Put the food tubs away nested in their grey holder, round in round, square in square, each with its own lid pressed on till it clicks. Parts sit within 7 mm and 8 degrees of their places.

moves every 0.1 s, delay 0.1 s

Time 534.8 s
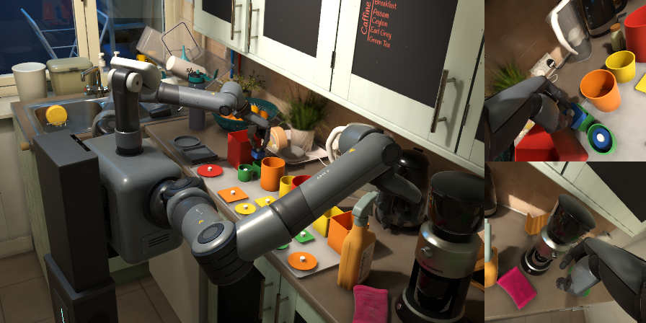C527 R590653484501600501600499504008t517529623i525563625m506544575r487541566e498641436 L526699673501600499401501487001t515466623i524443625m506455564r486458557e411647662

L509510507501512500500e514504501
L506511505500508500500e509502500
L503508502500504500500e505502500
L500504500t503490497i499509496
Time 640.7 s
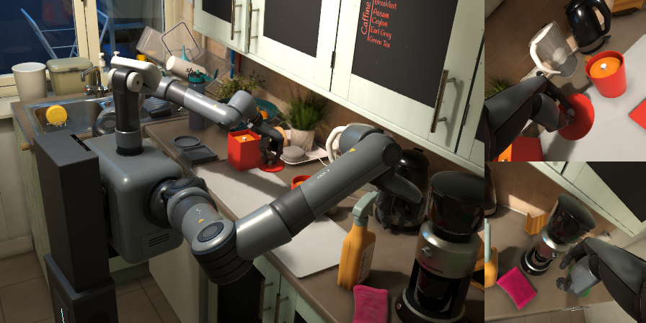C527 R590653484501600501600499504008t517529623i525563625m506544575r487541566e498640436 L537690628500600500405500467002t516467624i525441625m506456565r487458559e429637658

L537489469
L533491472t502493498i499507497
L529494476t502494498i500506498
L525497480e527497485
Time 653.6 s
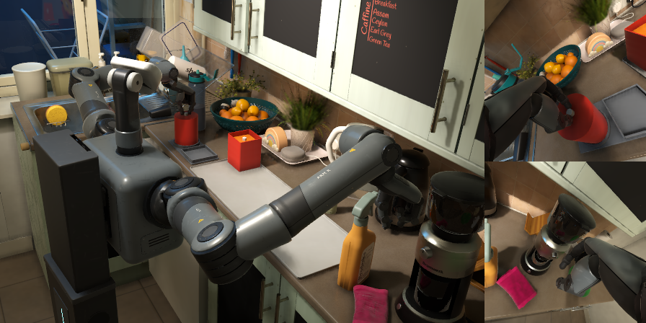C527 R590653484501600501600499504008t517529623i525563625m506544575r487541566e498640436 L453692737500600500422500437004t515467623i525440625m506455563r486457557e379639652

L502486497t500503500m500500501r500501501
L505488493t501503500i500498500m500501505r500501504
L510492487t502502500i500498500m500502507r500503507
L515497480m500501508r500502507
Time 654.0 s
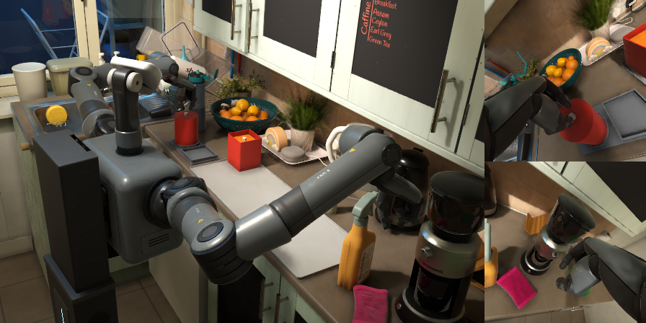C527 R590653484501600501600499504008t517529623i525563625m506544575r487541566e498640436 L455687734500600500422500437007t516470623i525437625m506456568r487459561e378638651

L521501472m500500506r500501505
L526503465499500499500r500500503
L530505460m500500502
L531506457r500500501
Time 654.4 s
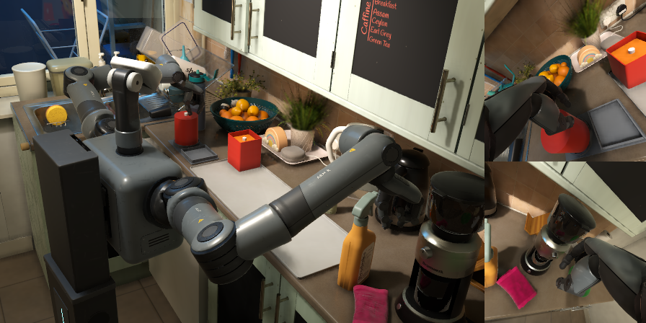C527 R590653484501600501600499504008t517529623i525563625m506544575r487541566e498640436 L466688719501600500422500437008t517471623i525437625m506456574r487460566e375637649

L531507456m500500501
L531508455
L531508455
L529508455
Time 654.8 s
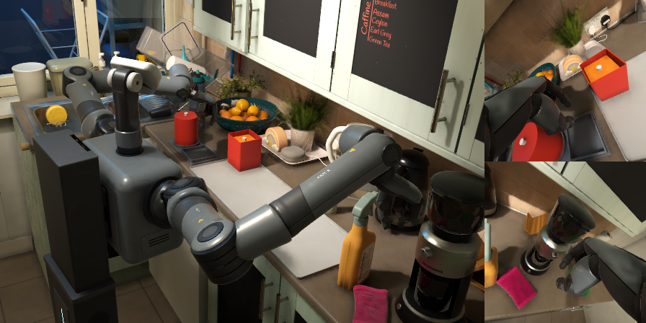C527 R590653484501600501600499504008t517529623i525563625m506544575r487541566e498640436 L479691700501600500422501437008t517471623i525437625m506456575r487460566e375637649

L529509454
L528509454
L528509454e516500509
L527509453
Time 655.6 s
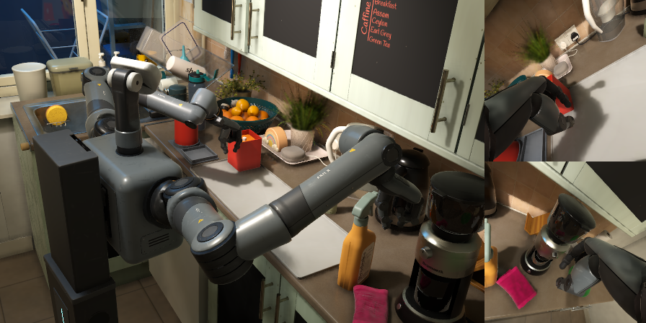C527 R590653484501600501600499504008t517529623i525563625m506544575r487541566e498640436 L502698658500600500423500437008t517471623i525437625m506456575r487460566e392640658

L524509451e538504510
L523508451
L522508451
L522509451
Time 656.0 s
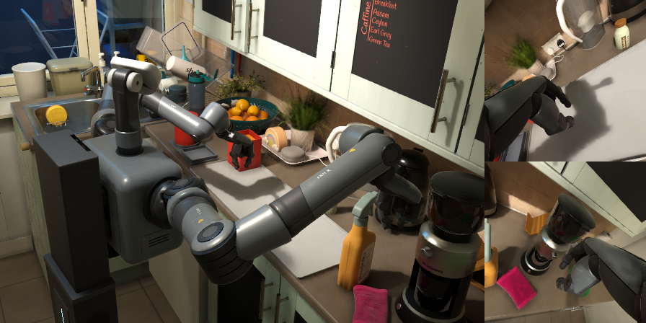C527 R590653484501600501600499504008t517529623i525563625m506544575r487541566e498640436 L511702636500600500423500437008t517471623i525437625m506456575r487460566e409643661

L522509451
L521509452e551505495
L519509452
L518509454
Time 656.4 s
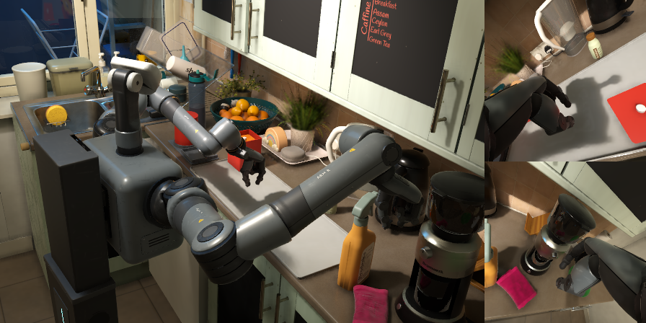C527 R590653484501600501600499504008t517529623i525563625m506544575r487541566e498640436 L520706614500600500423500437008t517471623i525437625m506456575r487460566e431646659

L515509459
L513509464e537505485
L511510469
L509510473
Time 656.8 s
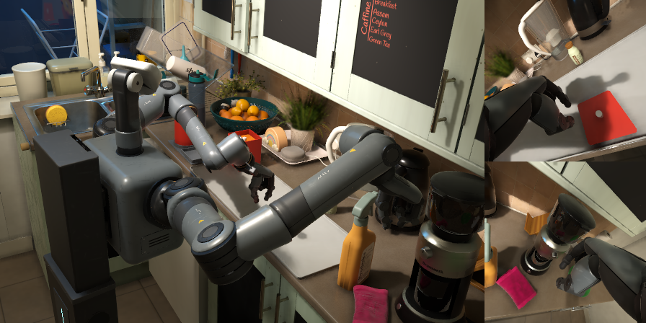C527 R590653484501600501600499504008t517529623i525563625m506544575r487541566e498640436 L525710599500600500423500437008t517471623i525437625m506456575r487460566e445648655

L507511479
L505512484500500500500
L503512489
L502511493
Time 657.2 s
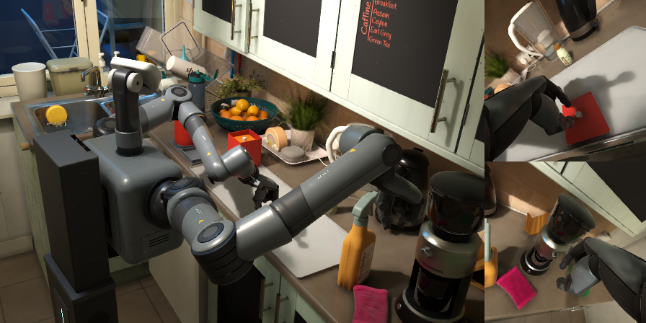C527 R590653484501600501600499504008t517529623i525563625m506544575r487541566e498640436 L528715590500600500423500437008t517471623i525437625m506456575r487460566e455652649

L501507497
hold
L500501501
hold
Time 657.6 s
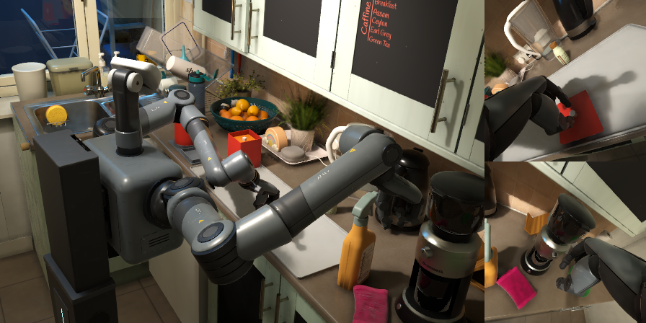C527 R590653484501600501600499504008t517529623i525563625m506544575r487541566e498640436 L528717589500600500423500437008t517471623i525437625m506456575r487460566e456654648

hold
hold
hold
L499500500
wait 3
L500502502
L501504503
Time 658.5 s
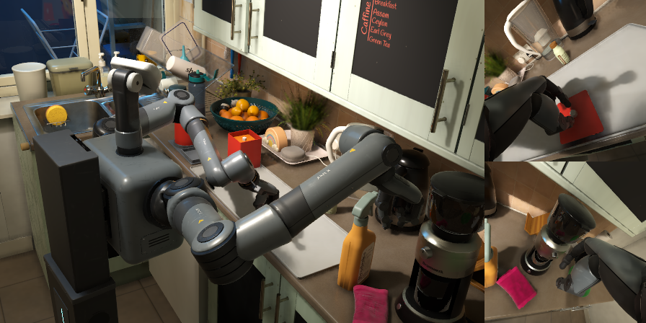C527 R590653484501600501600499504008t517529623i525563625m506544575r487541566e498640436 L528718589501600500423500437008t517471623i525437625m506456575r487460566e456654648

L500507502
L500509500
L500509500e502502498
L500507500e501499499
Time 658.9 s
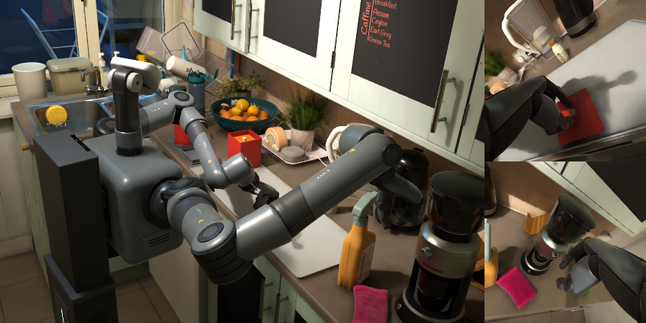C527 R590653484501600501600499504008t517529623i525563625m506544575r487541566e498640436 L528721590500600500423500437008t517471623i525437625m506456575r487460566e456655648

L500504500e501499499
Le500502500
hold
hold
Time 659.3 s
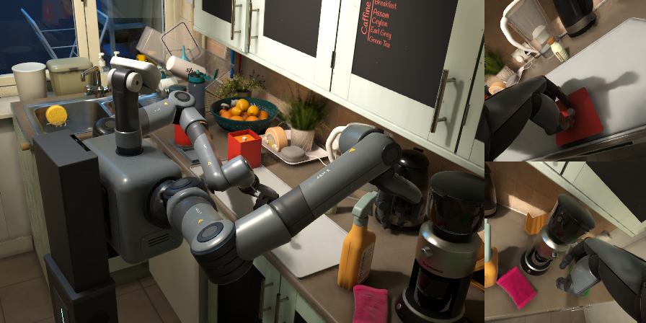C527 R590653484501600501600499504008t517529623i525563625m506544575r487541566e498640436 L529722590501600500423501437008t517471623i525437625m506456575r487460566e456655648

L499502500t500499500i500501500
L499501500t500497500i500504500
hold
Lt500497500i500505500
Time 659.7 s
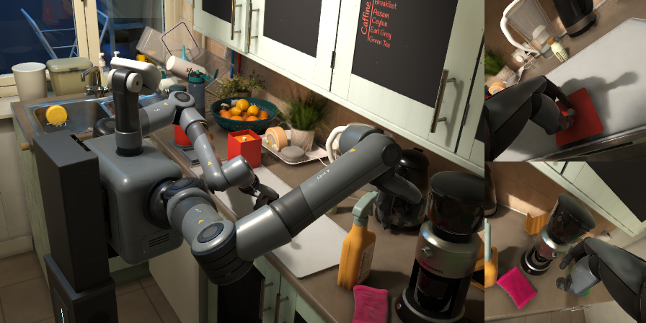C527 R590653484501600501600499504008t517529623i525563625m506544575r487541566e498640436 L529722590501600500423501437005t517469623i525439625m506456575r487460566e456655648

Lt500502500i499505500
Li499506500
Li499506499
Lt501497500i500504499
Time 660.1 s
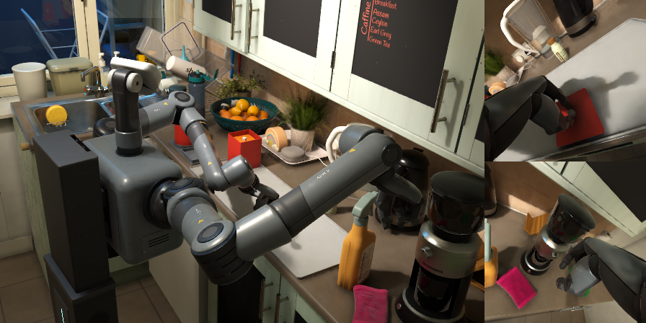C527 R590653484501600501600499504008t517529623i525563625m506544575r487541566e498640436 L529722590501600500423501437005t516471623i524444625m506456575r487460566e456655648

Lt501491498i499507497m500500498r500500498
Lt501486496i499511495m500500497r500500497
L499500499t501486496m500500497r500500497
L500495500i499512495m500500497r500500497
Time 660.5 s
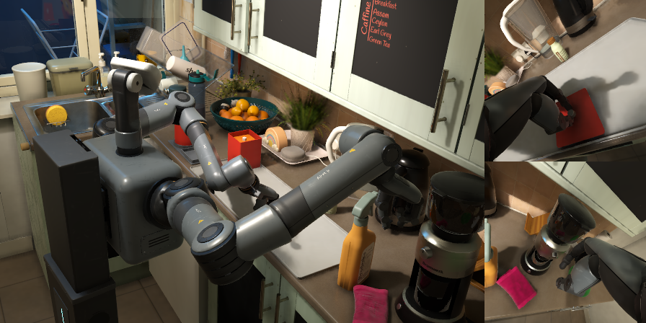C527 R590653484501600501600499504008t517529623i525563625m506544575r487541566e498640436 L528722590501600500423500437002t516468623i524445624m506456572r487460564e456655648

L500488501t502489497i499510496m500500497r500500497
L499483504t503494499i500506498m500500497r500500497
L498481508t503495499i499504498m500500497r500500497
L497480516m500500497r500499498
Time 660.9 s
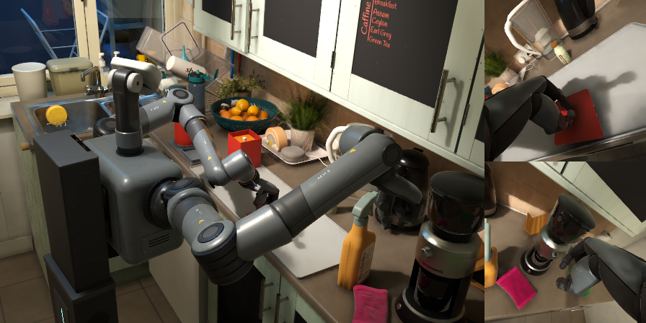C527 R590653484501600501600499504008t517529623i525563625m506544575r487541566e498640436 L528715592501600500423500437002t516469623i524445625m506456568r487460560e454652650

L496480524m500500497
L494481533r500499499e473487513
L492481541e466486514
L491482548501499500500e461487514
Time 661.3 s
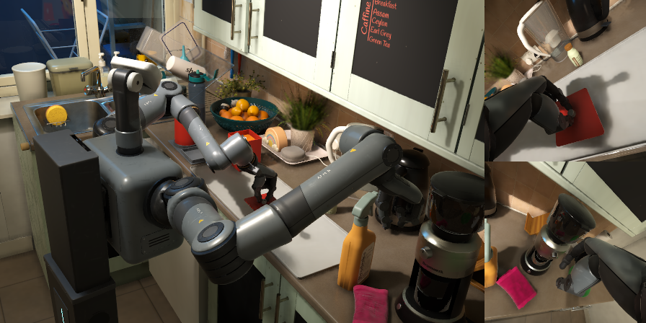C527 R590653484500600501600499504008t517529623i525563625m506544575r487541566e498640436 L527708603500600500423500437002t516469623i524444624m506456566r487458559e446648654

L490484551t502494499i500506498
L490483553t502492499i499507498
L490484553t502491498i499509497m500499499r500499499
L490484553500499501500t502490497i499510496
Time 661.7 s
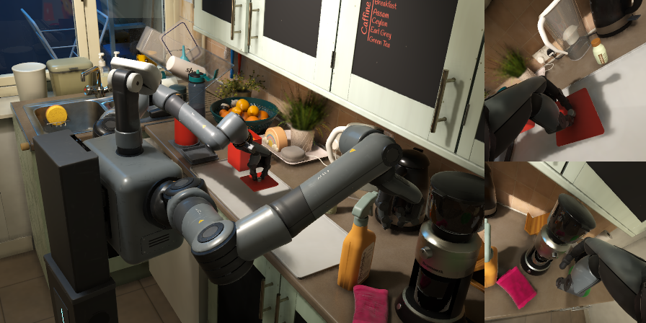C527 R590653484500600501600499504008t517529623i525563625m506544575r487541566e498640436 L522700629500600500423501436002t516468623i524444625m506456565r487458558e424644661

L491484552t502489497i499512496m500499498r500499499e468491501
L491483552500499500500t502488496i499513495e471490499
L491483552r500500499
L490485553501499499500t503488497i499512495
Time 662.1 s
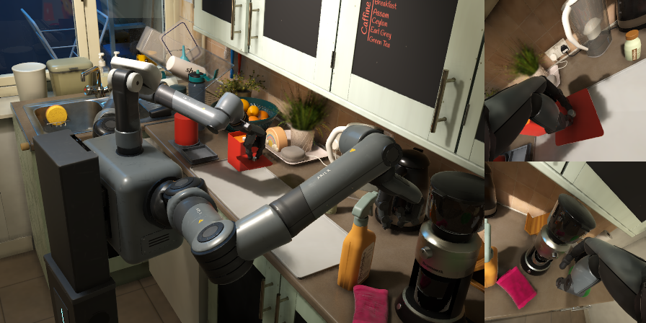C527 R590653484501600501600499504008t517529623i525563625m506544575r487541566e498640436 L519692652500600500424500435001t515467623i524445625m506455563r486457557e411640661

L490486552
L491487551500499500500
L492489548
L492492542
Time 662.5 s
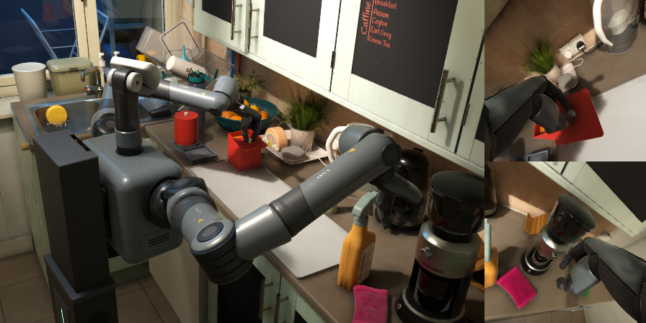C527 R590653484501600501600499504008t517529623i525563625m506544575r487541566e498640436 L515687674500600500425500434001t515467623i524445625m506455563r486457556e404640660

L493494537
L494496533501499500500
L495499527e499498499
L496501521
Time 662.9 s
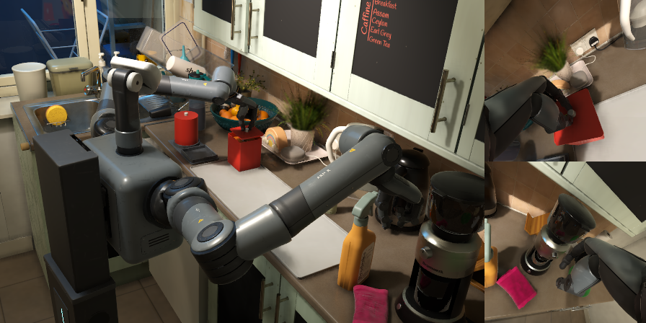C527 R590653484501600501600499504008t517529623i525563625m506544575r487541566e498640436 L513686689500600501425500434001t515467623i524445625m506455563r486457556e403640660

L497503517t504492498i499508497
L498506511t504495499i500505498
L499508507m500501501r500500501
L499506503t502495499m500501502
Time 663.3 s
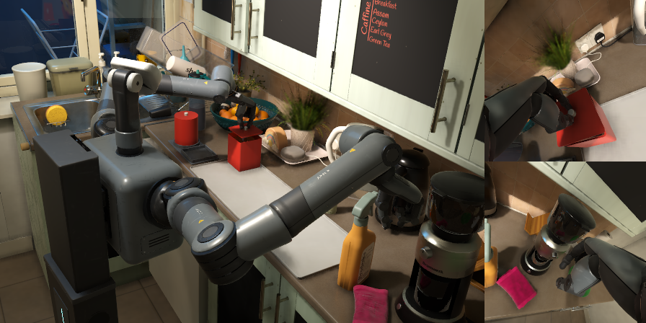C527 R590653484501600501600499504008t517529623i525563625m506544575r487541566e498640436 L512688694500600501425500434002t517468624i524444625m506455563r486457557e403641660

L499503501r500501502
L500501500
hold
hold
hold
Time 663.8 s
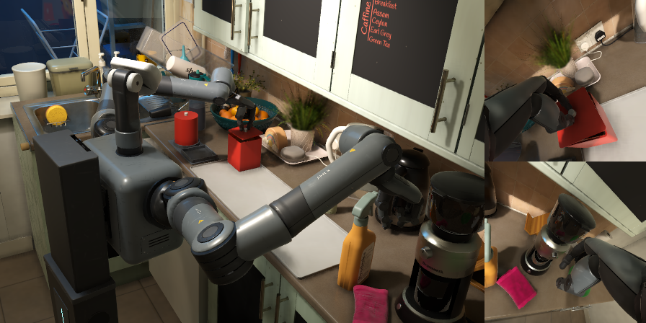C527 R590653484501600501600499504008t517529623i525563625m506544575r487541566e498640436 L512689695500600501425500434002t517469624i524444625m506456565r487458558e403641660

L499501499500505499500
L499502499500510499500
L499503499500508500500
L500503500
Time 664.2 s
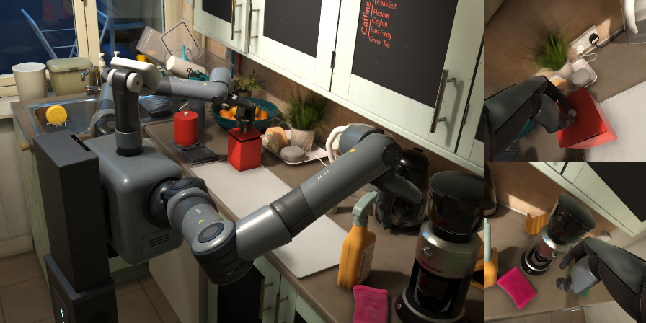C527 R590653484501600501600499504008t517529623i525563625m506544575r487541566e498640436 L512690694500600501419501441002t517469624i524444625m506456565r487458558e402641660

L500503500t500494498i499505498m500500501
L500503500
L500505500
L500508500
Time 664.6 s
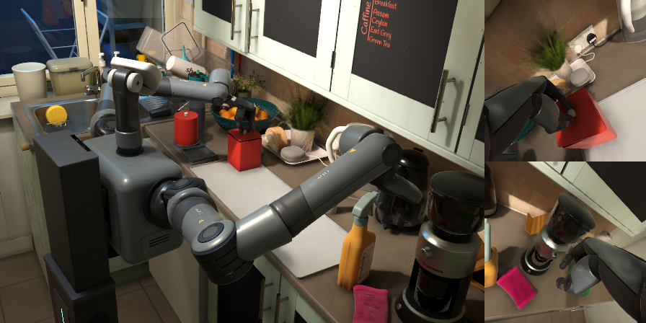C527 R590653484501600501600499504008t517529623i525563625m506544575r487541566e498640436 L512691695500600501419501442002t516468623i524444625m506456566r487458558e402642660

L500509499
L500510499
L500514500t501493498i499506498m500500499
L500517500t502492498i500508497r500499499
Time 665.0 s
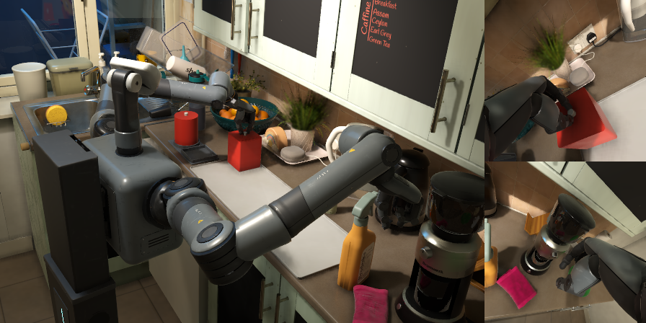C527 R589653483501600501600499504008t517529623i525563625m506544575r487541566e498640436 L512693694501600502419502441002t516468623i524444625m506456566r487458558e402643661

L500518500t501491498i499510496m500499498
Lt502490498i499511496r500499498
R502500503 Lt502489497i499512495
L500517500t502488497i499513495
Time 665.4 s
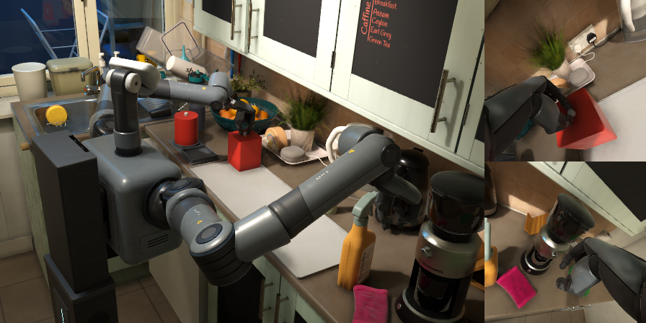C527 R589653483501600501600499504008t517529623i525563625m506544575r487541566e498640436 L512693694501600501419502441002t516467623i524444625m506455564r486457557e402643661

L500516500
L500510500
L500504500m500500499
L500502500499501501500
L499499500
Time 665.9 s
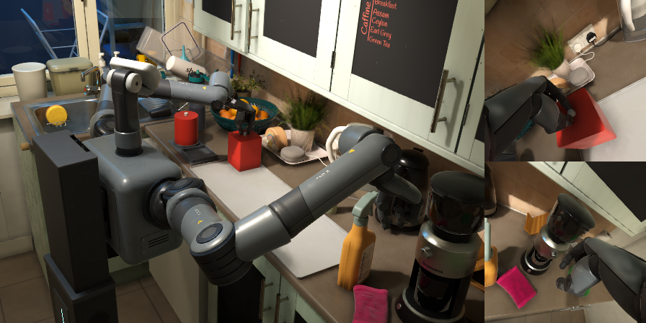C527 R590653484501600501600499504008t517529623i525563625m506544575r487541566e498641436 L512693694500600501419501441001t516467623i524444625m506455563r486457556e402643661

R500500500 L499494500
L499488500t502491497i499510496
L498483501t502492498i499509497
L494483502t503490497i499510496
